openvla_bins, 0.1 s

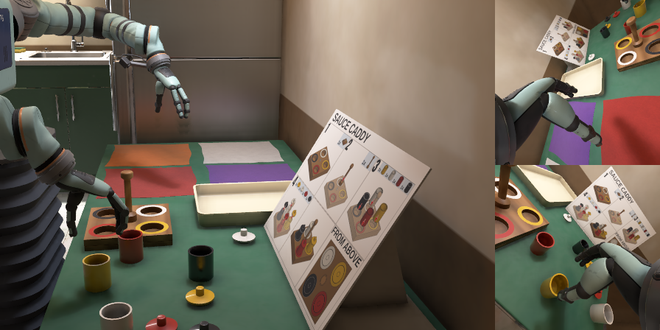R -258 108 921, -1 95 30, 97 -7 24, 62, tips 13 2 105, 18 77 106, 3 77 106. L -201 -138 1401, -1 96 29, -75 -20 63, 81, tips 13 10 103, 18 -89 104, 3 -89 105. Base. Camera 483, 1 -96 -29

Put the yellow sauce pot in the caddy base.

128 137 130 128 128 128 197 128 128 128 128 128 128 128 128 128 128 128 128 128 128 128 255 128 128 128 128 128 128 128 128 128 128 128 128
